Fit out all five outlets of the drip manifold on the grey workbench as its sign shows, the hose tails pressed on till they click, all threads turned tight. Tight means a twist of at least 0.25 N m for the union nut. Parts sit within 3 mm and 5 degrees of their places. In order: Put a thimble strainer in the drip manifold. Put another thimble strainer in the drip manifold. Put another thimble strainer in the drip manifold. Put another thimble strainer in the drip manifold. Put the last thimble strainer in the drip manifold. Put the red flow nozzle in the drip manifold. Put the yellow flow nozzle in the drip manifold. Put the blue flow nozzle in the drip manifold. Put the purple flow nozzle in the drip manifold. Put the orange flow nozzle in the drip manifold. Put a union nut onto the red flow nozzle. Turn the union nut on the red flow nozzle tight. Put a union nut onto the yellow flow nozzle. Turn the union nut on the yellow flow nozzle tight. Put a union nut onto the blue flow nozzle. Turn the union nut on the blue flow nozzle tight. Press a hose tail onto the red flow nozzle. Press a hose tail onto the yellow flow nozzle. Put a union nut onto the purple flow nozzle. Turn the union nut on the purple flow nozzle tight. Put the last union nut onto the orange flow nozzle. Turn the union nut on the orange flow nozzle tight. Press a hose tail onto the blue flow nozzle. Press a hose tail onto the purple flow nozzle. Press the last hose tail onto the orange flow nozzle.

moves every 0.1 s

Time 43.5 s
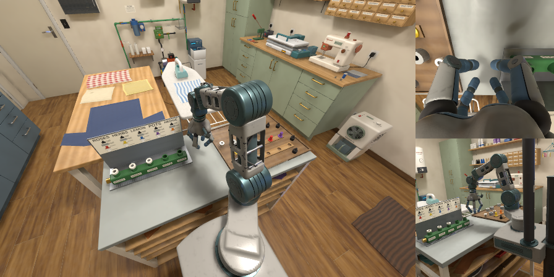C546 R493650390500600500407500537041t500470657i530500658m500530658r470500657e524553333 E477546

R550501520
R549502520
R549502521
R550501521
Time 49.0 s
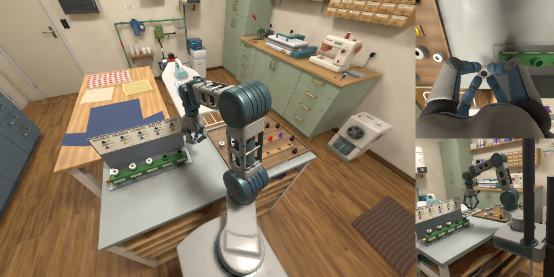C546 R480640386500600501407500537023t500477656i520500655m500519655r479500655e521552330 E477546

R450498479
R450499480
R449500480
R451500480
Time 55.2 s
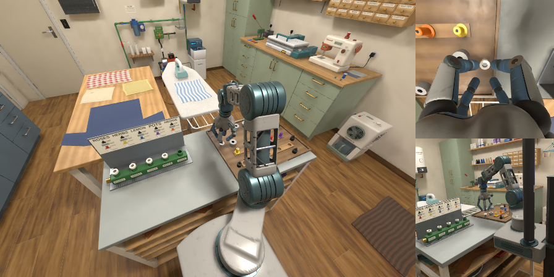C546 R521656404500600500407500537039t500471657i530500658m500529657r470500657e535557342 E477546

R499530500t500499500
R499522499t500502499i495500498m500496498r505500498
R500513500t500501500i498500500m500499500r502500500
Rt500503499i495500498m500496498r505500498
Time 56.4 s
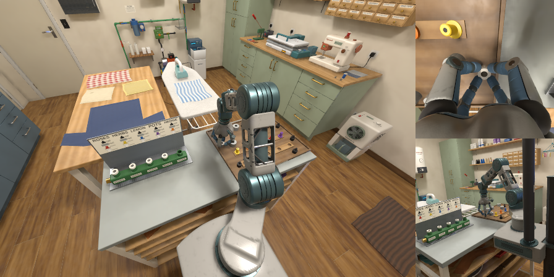C546 R520666404500600500407500537023t500478655i521500655m500520655r479500655e534560346 E477546

Rt500497502i501500501m500503502r499500501
Rt500501499i495500498m500496498r506500497
Rt500506496i488500494m500489494r512500494
hold
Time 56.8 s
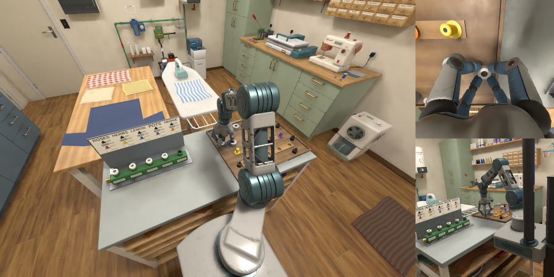C546 R520666404500600500407500537024t500477656i521500656m500520655r479500656e534560346 E477546

Ri489500495
hold
hold
R500490500
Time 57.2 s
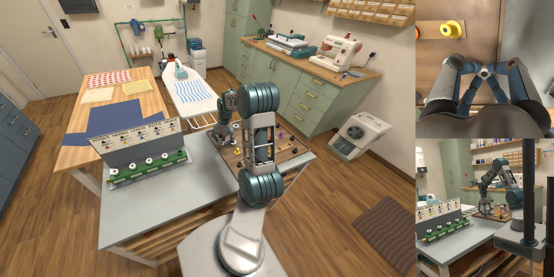C546 R521666404500600500407500537023t500478655i521500655m500519655r480500655e534560346 E477546

R500479499
R496468498
R490462495
R477464491
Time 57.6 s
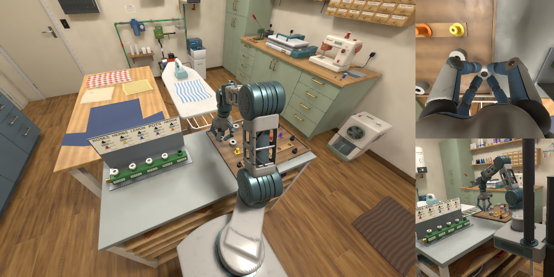C546 R519654403500600501407500537023t500478655i521500655m500519655r480500655e534556340 E477546

R466471485
R458479482
R455484481
R454488480
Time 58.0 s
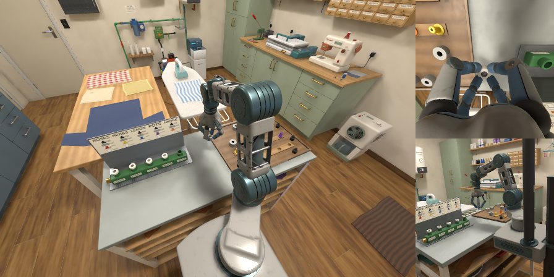C546 R500644395500600501407500537023t500478655i521500655m500519655r480500655e528553334 E477546

R454490480
R453491480
R453492480
R453495480
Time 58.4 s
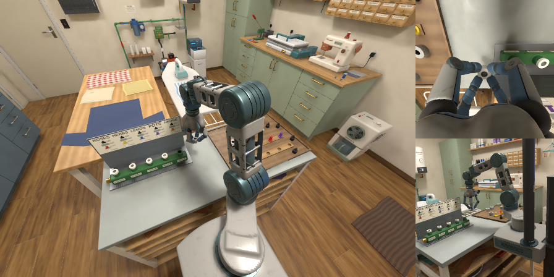C546 R481640387500600501407500537023t500478655i521500655m500519655r480500655e521552330 E477546

R454497480
R460498483
R468499486
R478500490
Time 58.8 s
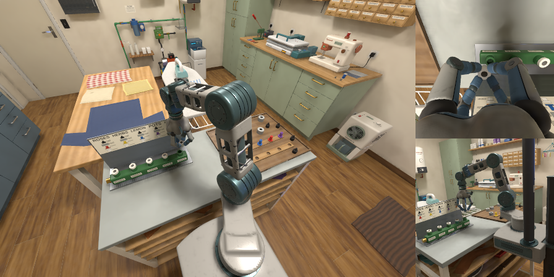C546 R467639381500600500407500537023t500478655i521500655m500519655r480500655e513553330 E477546

R487500494
R494499498
hold
R499500500
hold
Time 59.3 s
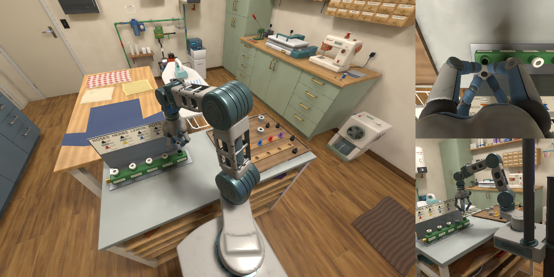C546 R463639379500600500407500537023t500478655i521500655m500519655r480500655e511553330 E477546

hold
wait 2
R500508500
R500518500
R499526501t500503499r511500495
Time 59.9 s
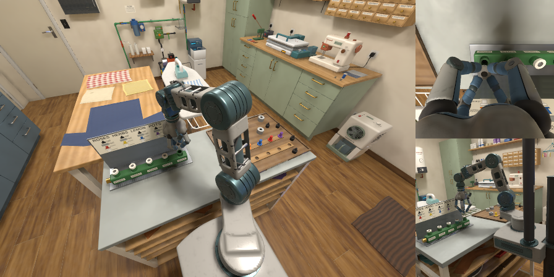C546 R462642379500600500407500537023t500478655i521500655m500519655r480500655e510553331 E477546

R499529501
R500524500
R501516499m500492496
R501508499
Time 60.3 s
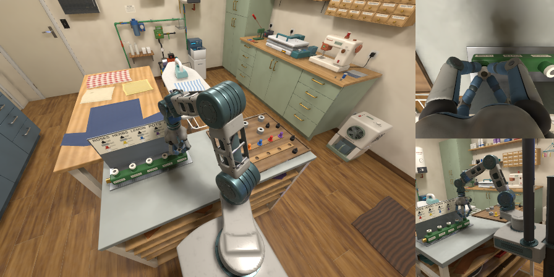C546 R462652379500600500407500537023t500477656i521500655m500519655r480500655e507555333 E477546

R500505500
hold
hold
hold
R500500500500499500500t500503499i492500496m500494497r508500496
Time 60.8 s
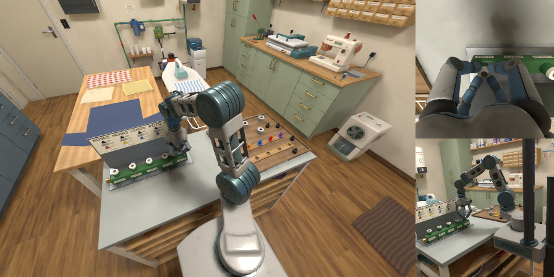C546 R462654379500600500407500537023t500477656i521500655m500519655r480500655e507555334 E477546

Rt500501500i497500499m500498499r503500499
Rt500499500i501500500m500501500r499500500
R500498500t500498501i502500501m500503501r498500501
R503491501t500502500i496500499m500496499r504500499
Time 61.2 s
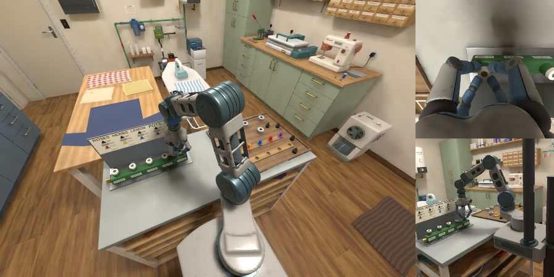C546 R462654379500600500407500536025t500476656i522500656m500521655r478500656e507555334 E477546

R508484502t500506498i489500496m500490496r511500496
R523485506t500508497i487500495m500488495r513500495
R539492511t500504498i490500496m500492497r509500496e527497498
R550499514t500495503i508500504m500510504r491500504
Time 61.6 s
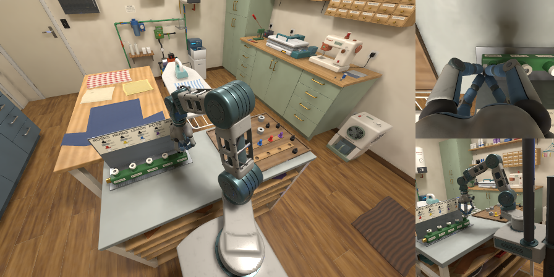C546 R469649381500600500407500536012t500482654i514500653m500513653r487500653e514553332 E477546

R553502514i512500505m500513505
R543503511m500511504
R523502506t500498501
Rr498500500
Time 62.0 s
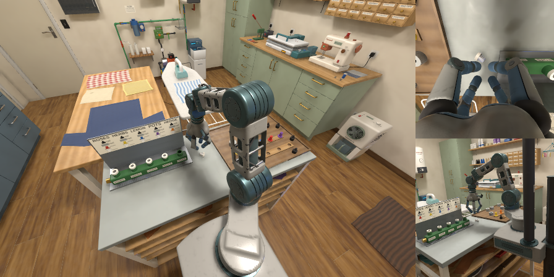C546 R488649386500600500407500536029t500476658i524500657m500524657r476500658e523553331 E477546

hold
R500500500500500500500
hold
hold
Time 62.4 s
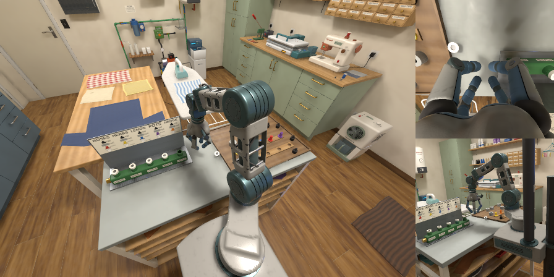C546 R488649386500600500407500536030t500476658i524500657m500525657r476500657e523553331 E477546

hold
hold
hold
hold
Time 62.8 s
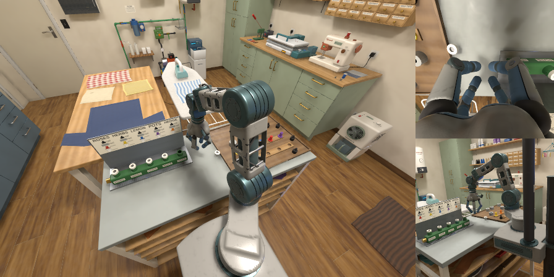C546 R488649386500600500407500536030t500476658i524500657m500525657r476500657e523553331 E477546

hold
hold
hold
hold
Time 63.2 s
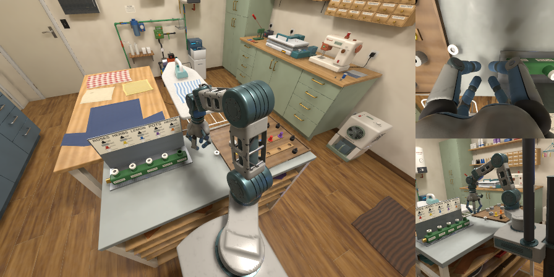C546 R488649386500600500407500536030t500476658i524500657m500525657r476500657e523553331 E477546

R510501500t500497500i502500500m500502500r498500500
R521503501t500494500i506500500m500505500r494500500
R534505503
R541507503i504500500r496500500
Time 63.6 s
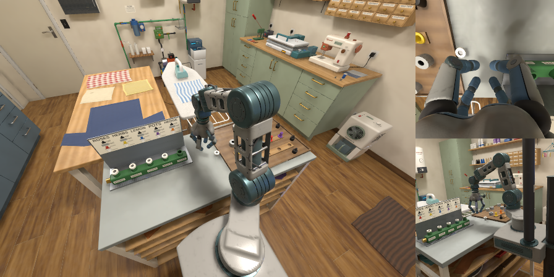C546 R496651387500600500407500536038t500471658i528500657m500528657r472500657e527552330 E477546

R541507503
R535506502
R524504502
R515502501
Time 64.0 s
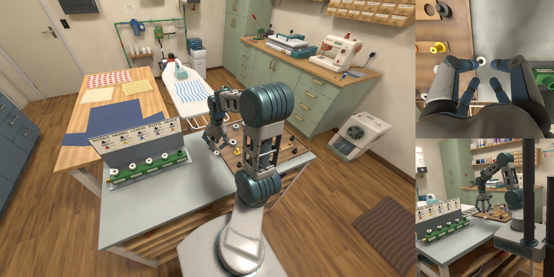C546 R510653388499600500407499536040t500470658i530500657m500529657r470500657e534552329 E477546

R507501501
R503500500
hold
R500500500
hold
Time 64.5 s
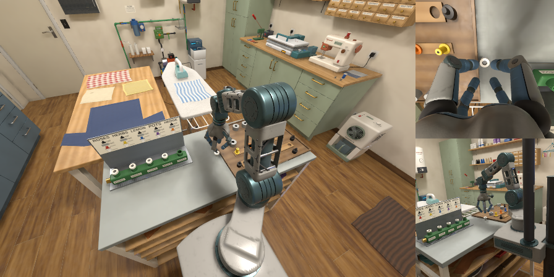C546 R512654388500600500407500536040t500470658i530500657m500529657r470500657e534552329 E477546

hold
hold
R500511500
R500522500
R500530500
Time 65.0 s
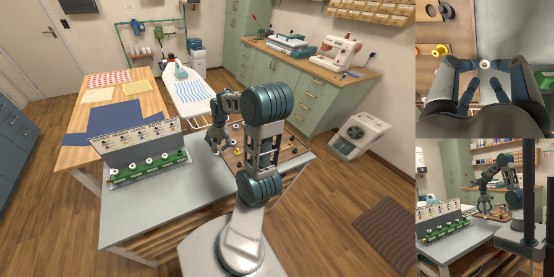C546 R512656388500600500407500536040t500470658i530500657m500529657r470500657e533553332 E477546

R500530500t500501500i499500500r501500500
R500522500t500504498i494500498m500495498r505500498
R500513500t500501500i499500500m500501500r501500500
R500505500t500504498i494500498m500495498r505500498
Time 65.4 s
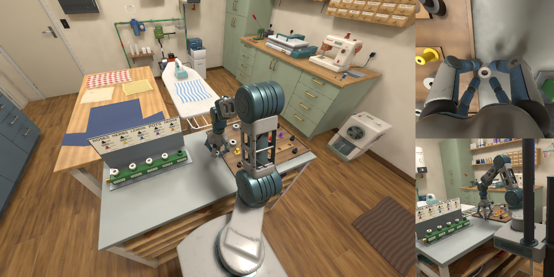C546 R512667388500600500407500536037t500472657i528500657m500528656r472500657e531555337 E477546

Rt500506498i491500497m500491497r510500497
Rt500509496i486500494m500486494r514500494
Rt500501502i499500502m500500502r500500502
Rt500495502i505500502m500507503r495500502
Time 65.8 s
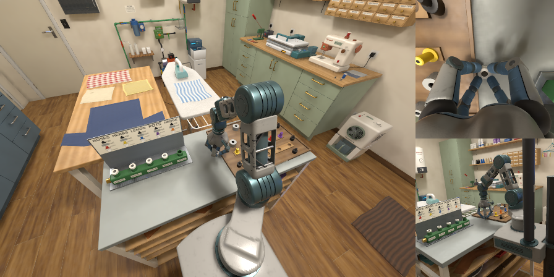C546 R512668388500600500407500536024t500478655i521500655m500520654r479500655e531555337 E477546

Rt500498501i499500500m500501501r501500500
Rt500506498i490500496m500491497r510500496
Rt500510496i485500494m500485494r515500494
Rt500508497i488500495m500488495r512500495
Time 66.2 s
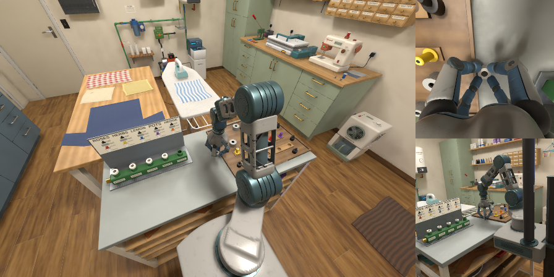C546 R512668388500600500407500536023t500478656i520500656m500520655r479500655e531555337 E477546

hold
Ri489500495m500491496
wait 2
R500490500
R500479500
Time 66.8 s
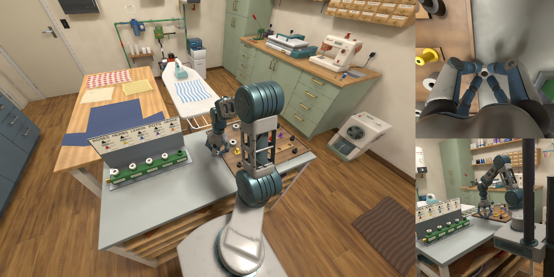C546 R512667388500600500407500536023t500479655i520500656m500520655r479500655e532555336 E477546

R497467499
R492461498
R481460496
R469463494
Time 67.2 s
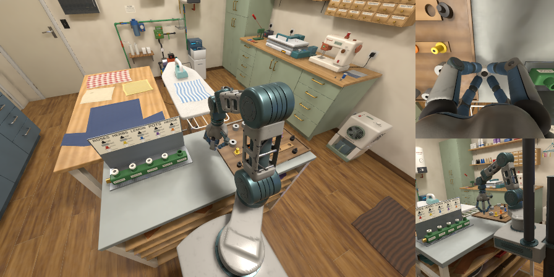C546 R509651387500600501407499536023t500479655i520500656m500520655r479500655e533552328 E477546

R458472493
R453480492
R450486491
R449489491
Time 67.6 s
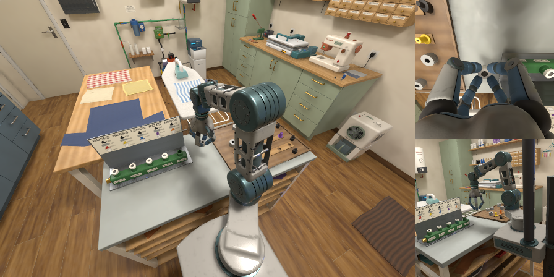C546 R490642384500600500407500536023t500479655i520500656m500520655r479500655e526551326 E477546

R448493491
R450495491
R457498492
R465499494
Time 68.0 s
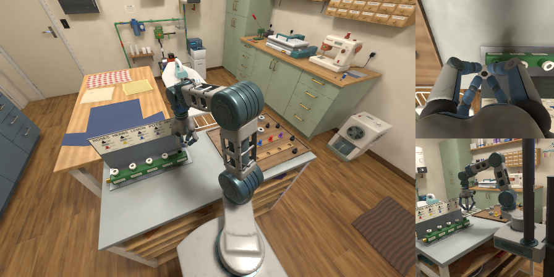C546 R470639380500600500407500536023t500479655i520500656m500520655r479500655e515552328 E477546

R476500496
R486500498
R494500499
hold
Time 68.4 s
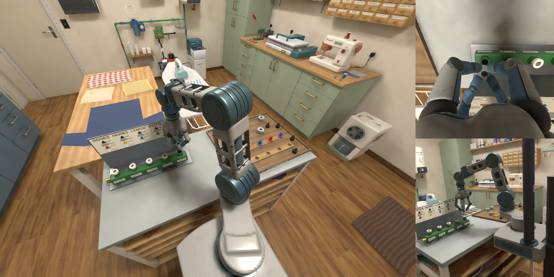C546 R463639379500600500407500536023t500479655i520500656m500520655r479500655e511553330 E477546

hold
R500500500
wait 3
R500508500
R500517501
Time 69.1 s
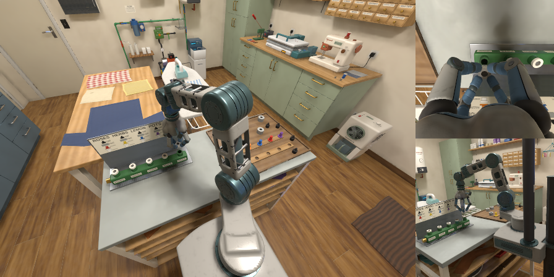C546 R462640379500600500407500536023t500479655i520500656m500520655r479500655e510553330 E477546

R500525501
R500528500
R500523499e497505508
R500515500
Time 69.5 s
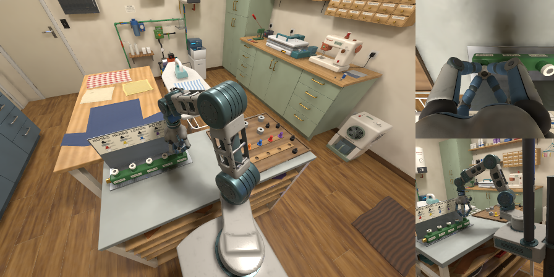C546 R462651379500600500407500536023t500479655i520500656m500520655r479500655e508554333 E477546

R501508500
R500505500
hold
hold
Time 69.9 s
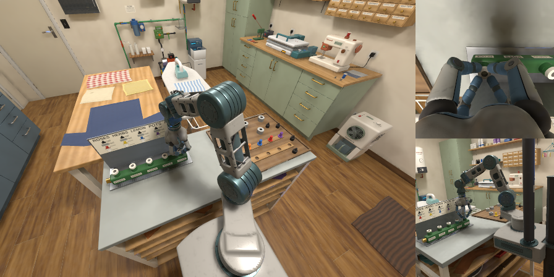C546 R462653379500600500407500536023t500479655i520500656m500520655r479500655e508555334 E477546

hold
Rt500502499i494500497m500495498r506500497
Rt500501500i501500500m500501500r501500500
Rt500498500i502500500m500502500r498500500
R500499500t500496500i504500500m500504500r496500500
R503491501t500495500i504500500m500504500r495500500
R508484502
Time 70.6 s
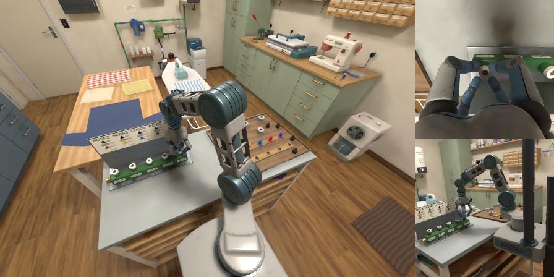C546 R463651380500600500407500536032t500474656i525500656m500524655r475500656e509555333 E477546

R523486506t500496501i505500501m500505501r495500501
R539494510t500501502i499500502m500500502r501500502
R550500514r501500502
R553502515t500503501r503500501
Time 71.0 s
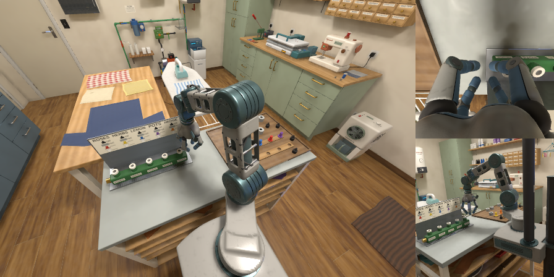C546 R480649384499600500407499536033t500474658i525500658m500526657r474500657e517553331 E477546

R554503514t500502499i497500499m500498499r503500499
R554502514t500506498i491500497m500492497r509500497
R554502515t500501500i501500500m500499500r501500500
R554502515i502500501m500501501r499500501
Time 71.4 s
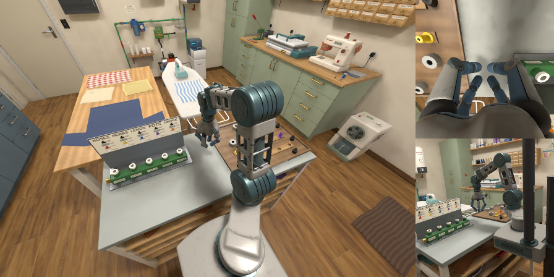C546 R502650390499600500407499536025t500477657i521500656m500522656r479500656e528553331 E477546

R554502514
R554501514
R553501515i501500500
R553501515
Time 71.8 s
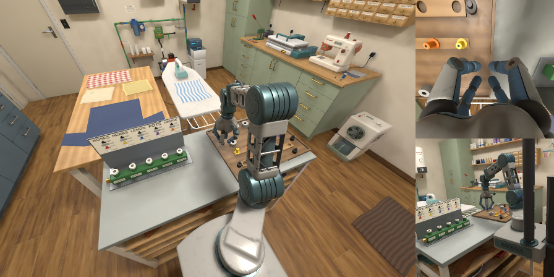C546 R525650396499600500407499536029t500476657i524500658m500524657r476500657e537553332 E477546

R554502515
R554501514
R554502514
R554502514
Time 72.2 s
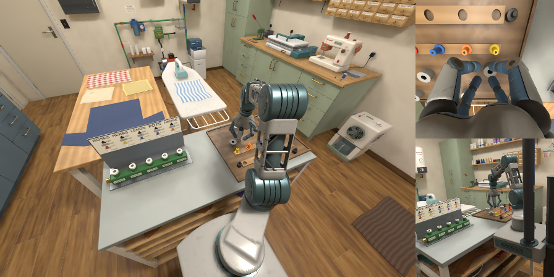C546 R548651402499600500407499536029t500476657i525500657m500524657r476500657e546555336 E477546

R554502515
R554501515
R553501514
R553501515
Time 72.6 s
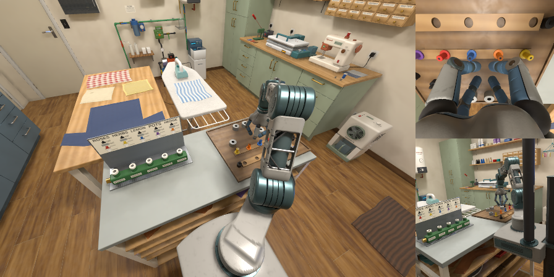C546 R570652408499600500407499536029t500476657i525500657m500524657r476500657e555559342 E477546

R553502515
R553502514e528518514
R546502512
R537501509
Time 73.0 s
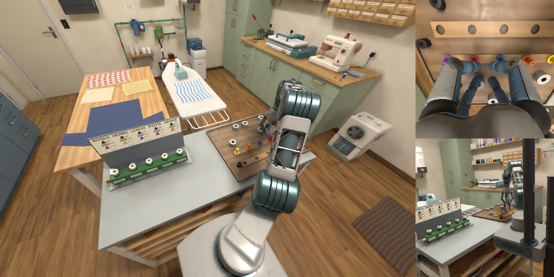C546 R591653413499600500407499536029t500476657i525500657m500524657r476500657e566567348 E477546

R524501507
R514500505
R507500502
hold
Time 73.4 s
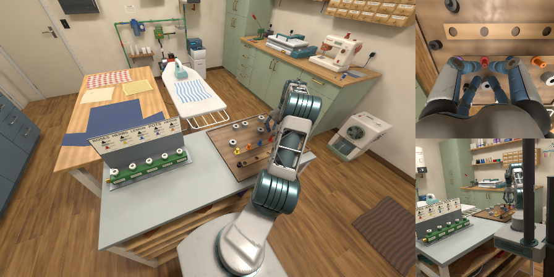C546 R596653415499600500407499536029t500476657i525500657m500524657r476500657e570570350 E477546

hold
R500500500
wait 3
R500510501
R500522501
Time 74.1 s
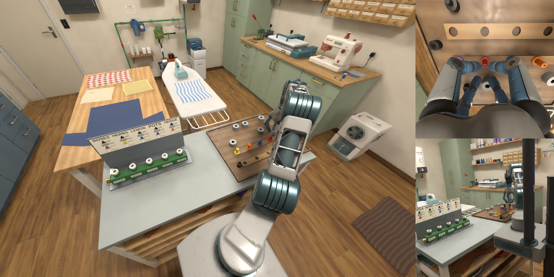C546 R597654415500600500407500536029t500476657i525500657m500524657r476500657e570570350 E477546

R499529500
R499529500i499500500r501500500
R500522500t500504499i494500498m500495498r506500498
R500513500t500501500i499500500m500501500r501500500
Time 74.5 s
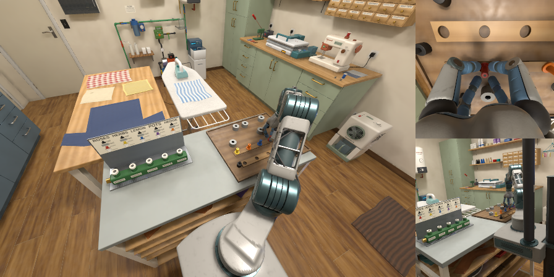C546 R596665415500600500407500536028t500476657i523500657m500524657r477500657e571574353 E477546

R500505500t500504499i495500498m500495498r506500498
Rt500499501i501500501m500502501r499500501
R500500500m500500501r498500501
Rt500504500i498500501m500498501r502500501
Rt500505500i496500501m500497501r504500501
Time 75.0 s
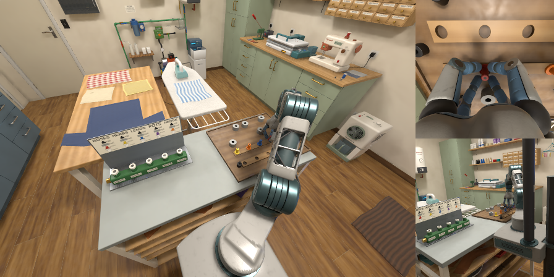C546 R596667415500600500407500536025t500478658i522500657m500522657r479500657e571574353 E477546

Rt500505500i495500500m500496500r505500500
Rt500505500i495500500m500496500r505500500
Rt500505500i494500500m500495500r506500500
Rt500505500
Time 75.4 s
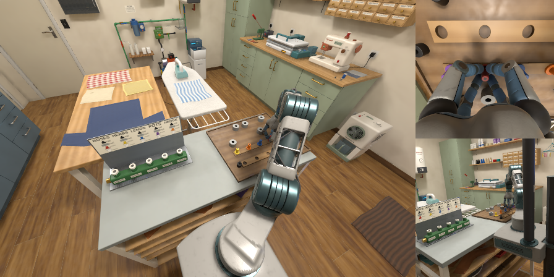C546 R596667415500600500407500536015t500484658i517500658m500518657r484500658e571574353 E477546

Rt500500499i500500499m500498500r500500499
Rt500504497i493500496m500495497r507500496
Rt500508495i487500493m500489494r513500493
Rt500511495i483500491m500485492r517500491
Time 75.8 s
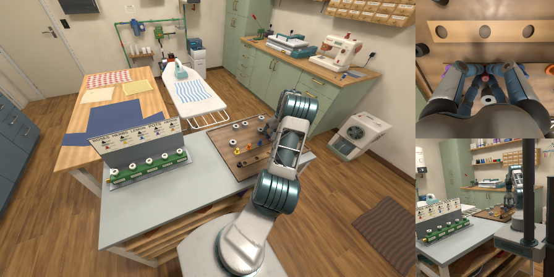C546 R596667415500600500407500536012t500485657i516500658m500516657r485500658e571574353 E477546

hold
hold
R500489500
R498477499
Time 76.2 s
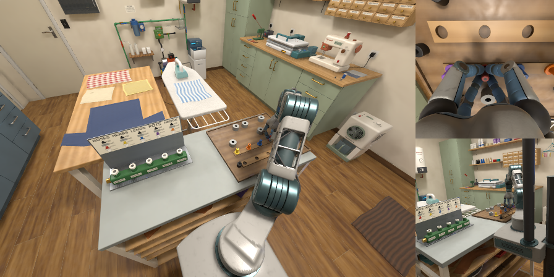C546 R596667415500600500407500536011t500486657i515500657m500516657r486500657e571574353 E477546

R492466497
R483461494
R468467490
R456478485
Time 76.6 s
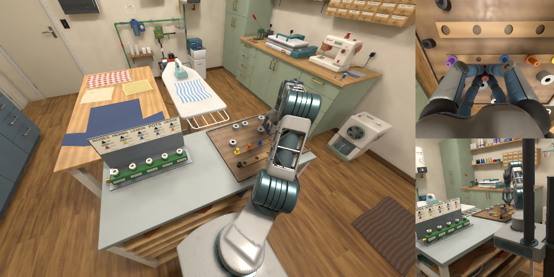C546 R592652413500600501407500536011t500486657i515500657m500516657r486500657e566566347 E477546

R449487483
R446491482
R446493482e478485479
R446493482e480488480
